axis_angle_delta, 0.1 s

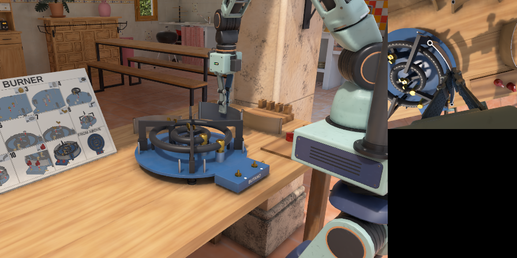R 453 51 140, 0 0 -100, 13 -99 0, 3. Base. Camera -341 820 462, 73 -59 -34, -63 -78 0

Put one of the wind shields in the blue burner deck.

position: 0.1 0.1 -0.7; gripper: 0.0
base: 0.0 0.0 0.0
